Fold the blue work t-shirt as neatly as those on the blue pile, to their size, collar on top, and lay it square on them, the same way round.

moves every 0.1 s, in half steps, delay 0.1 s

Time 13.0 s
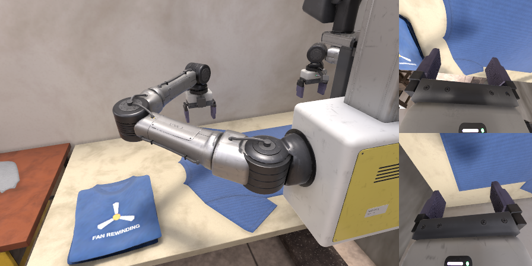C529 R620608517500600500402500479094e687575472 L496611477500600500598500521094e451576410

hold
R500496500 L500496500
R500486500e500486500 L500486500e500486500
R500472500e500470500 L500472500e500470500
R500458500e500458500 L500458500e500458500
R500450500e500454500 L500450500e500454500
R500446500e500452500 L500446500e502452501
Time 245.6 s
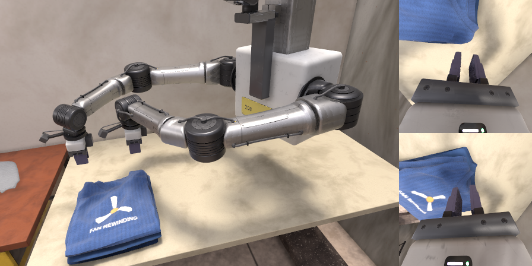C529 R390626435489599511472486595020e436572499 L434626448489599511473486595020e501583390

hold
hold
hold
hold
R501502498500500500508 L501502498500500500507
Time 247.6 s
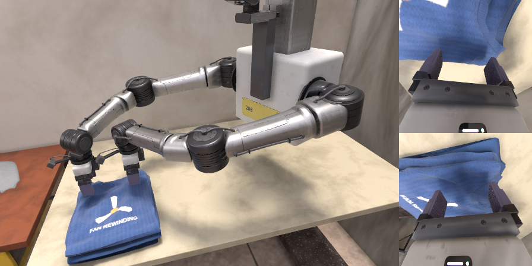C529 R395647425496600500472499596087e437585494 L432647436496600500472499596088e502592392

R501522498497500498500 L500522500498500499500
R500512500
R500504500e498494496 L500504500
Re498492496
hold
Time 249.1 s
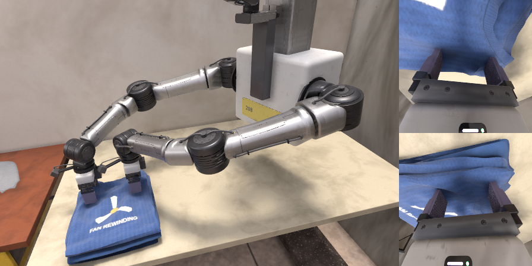C529 R395656424496600499471500596087e438589492 L432656436497600499471500596088e503596395

R500516500 L500516500
R500512500 L500514500
R500510500 L500510500
L500506500
hold
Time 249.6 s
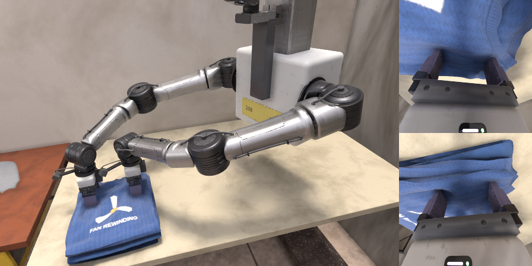C529 R395659424496600499471500596087e439591491 L432659435497600499471500596088e503598396

hold
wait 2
R498502499500498500500 L503502499
L504502500
R497502498500498500500
R496502500500496500500 L503502502500502500500
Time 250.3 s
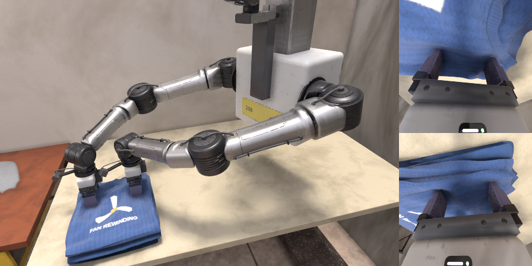C529 R394659424496600499470500595087e439591491 L432659436497600499471500596088e503598396

R494502499 L506502501
R494502499500496500500 L506502501500504500500
R493502496500496500500 L506502501
R492502497500496500500 L506500501
R494500499500496500500 L506500501498502499500
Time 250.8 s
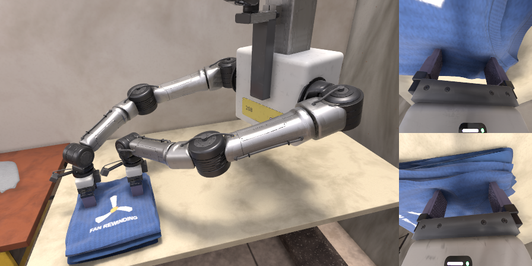C529 R393659424497600499467500594087e439592489 L433659436496600499473500596088e503598395

R494500499500494500500 L506502501
R492500497 L505502503500502500500
R492502497500496500500 L506502501500502500500
R495502497500496500500
R497500498 L506500501500502500500
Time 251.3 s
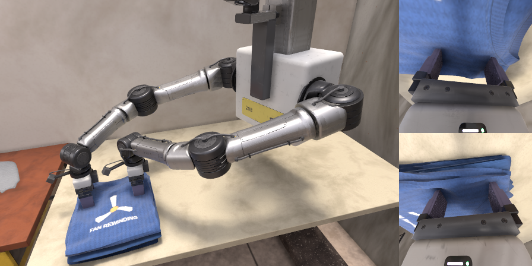C529 R391659423497600499464500593087e440592487 L434659436496600499474500597088e504598393

R496500500499498502500
R495500497499498502500 L504502500501502498500
R497502498500498500500 L502502501
hold
hold
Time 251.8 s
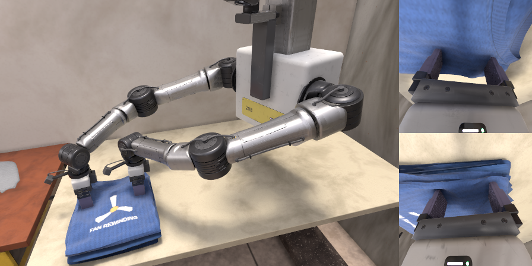C529 R389659423497600499461500592087e440592486 L435659436497600499475500597088e504598393

hold
hold
R496500500 L504502500
R494500499500498500500 L506502501
R494502499 L508502503498502499500
R497502498 L506500501
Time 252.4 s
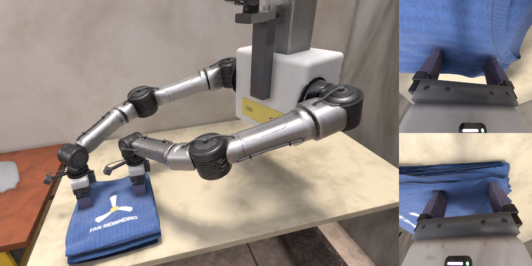C529 R389659423497600499461500592087e440593485 L435659437497600499476500597088e504598392

R496500500 L506500501
R497498498 L506498501
R497494498 L504496500
R497492498 L503494499
R497488501 L502490501
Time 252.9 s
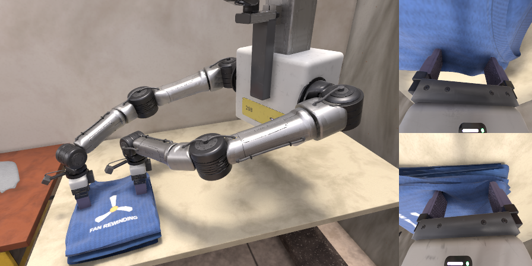C529 R388658422497600499460500592087e441592483 L437658437497600499476501597088e504598391

R500484500 L500486500
R499482502 L500482500
R500482500 L500480500
R500480500 L500480500
R501472498 L500474500e501480491
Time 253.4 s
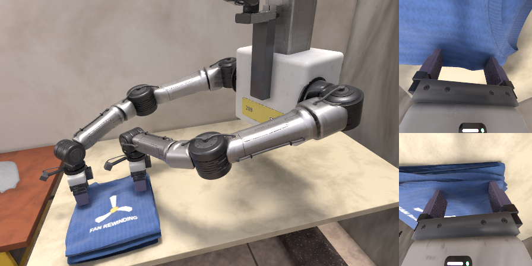C529 R388654422497600499460500592087e440591484 L437654437497600498476501597088e504596390

R501464498499500502503 L500464500501500503503e495474490
R502454497499502502500 L499454497
R503450495500504500504 L501450494500498500500
R505444492500504500500e497464505 L502444489500496500500
R506444487499504502500 L501442487
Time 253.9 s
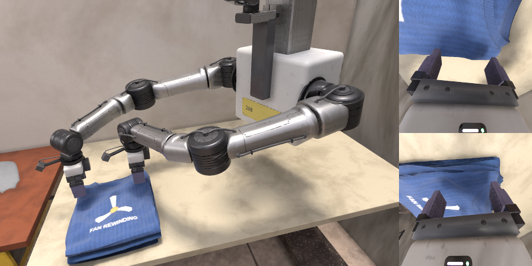C529 R388643421496600498462500593091e439585487 L437644436496600499475500597091e503590387

R507442485499506502500 L503442483499498502500
R509446482499506502500 L504448482499498502500
R514450478500506500500 L505450477499496502500
R514456473500506500500 L505456473499496502503
R515462472501506503500 L505460470
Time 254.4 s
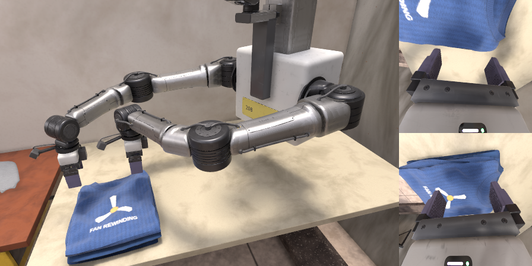C529 R391628416494600498467500594091e438576485 L438628431494600498472501596091e504582380

R513468472501506503500 L505468470500498500500
R513474475 L504474472500498500500
R511480479500504500500 L503480476499498502500e506480480
R506488487e504490490 L504488486
Re502490497
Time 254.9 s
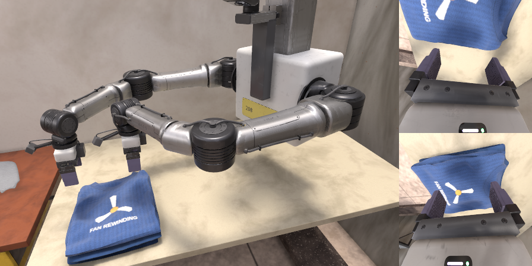C529 R394622410493600498471500596091e439574481 L439622424493600497471501596094e506578375

R500498500
hold
L500500500
hold
R500496500 L500496500
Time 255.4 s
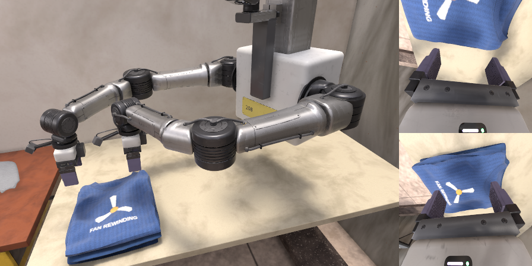C529 R394622410493600498471500596091e440573481 L439622424493600497471501596094e506577374

R500486500e499486502 L500486500e501494498
R500472500e499470502 L500472500e501478498
R498458499e500456500 L498458499e500458500
R498448499e500450500 L498446499e500448500
R500438500e500446500 L500438500e500444500
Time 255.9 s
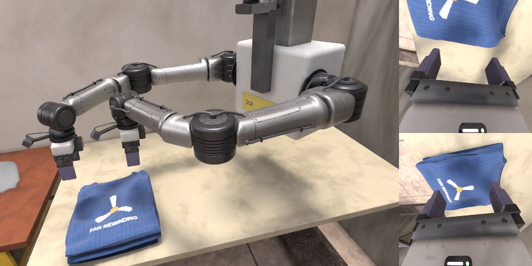C529 R394614410493600498471500596091e440564481 L439614424493600497471501596094e506569374

R500442500e499448502 L500442500e500448500
R500450500e499450502 L500450500e500450500
R500454500e500452500 L500454500e500454500
R500452500e500452500 L500454500e500452500
R500454500e499454502 L500454500e500454500
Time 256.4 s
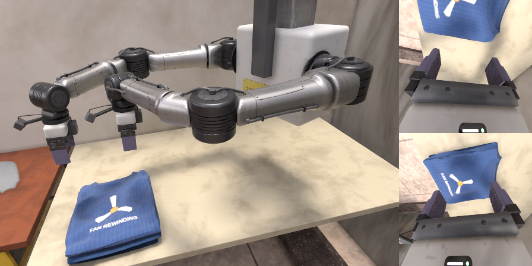C529 R394601410493600498471500596091e440554481 L439601424493600497471501596094e506559374

R500458500e499454502 L500456500e500454500
R500464500e499458502 L502464501e500458500
R500476500e500470500 L500476500e500472500
Le500486500
hold
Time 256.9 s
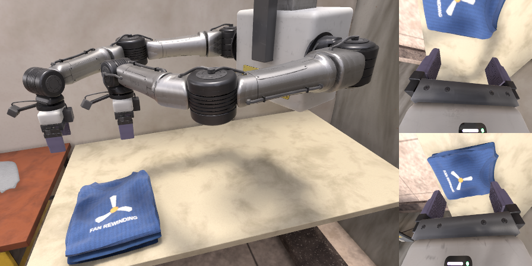C529 R394592410493600498471500596091e440543481 L439592424493600497471501596094e506548374

hold
hold
hold
hold
hold
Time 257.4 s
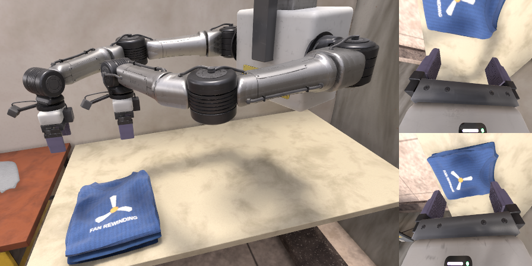C529 R394592410493600498471500596091e440543481 L439592424493600497471501596094e506547374

hold
hold
hold
hold
hold
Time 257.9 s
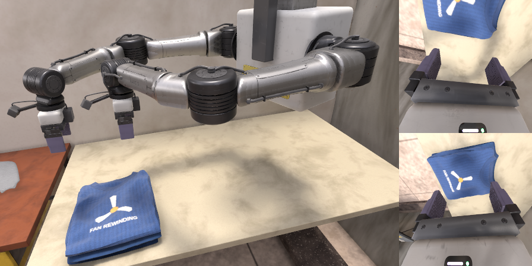C529 R394592410493600498471500596091e440543481 L439592424493600497471501596094e506547374

done
